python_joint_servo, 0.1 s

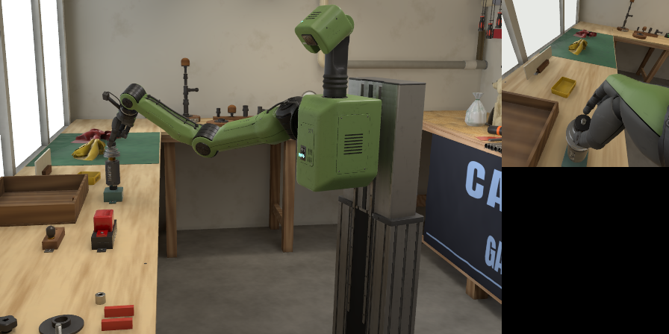R joints 53 53 64 -95 82, 525 -690 210, 40 -15 -90, -35 -94 0, 21, tips 15 21 124, 15 72 125, 6 44 72, -10 40 65. Torso joints 659. Base. Camera 839 1279 565, -38 -90 -22, -92 39 1
arm.servo_j([0.923, 0.919, 1.125, -1.660, 1.427])
arm.gripper.move(0.021)
arm.move_thumb(0.015, 0.021, 0.124)
arm.move_index(0.015, 0.072, 0.125)
arm.move_middle(0.006, 0.044, 0.072)
arm.move_ring(-0.010, 0.040, 0.065)
torso.move(0.659)
base.move(0.000, 0.000, 0.000)

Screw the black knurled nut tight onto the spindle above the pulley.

arm.servo_j([0.981, 0.910, 1.062, -1.657, 1.271])
arm.move_index(0.015, 0.071, 0.125)
arm.move_middle(0.006, 0.044, 0.074)
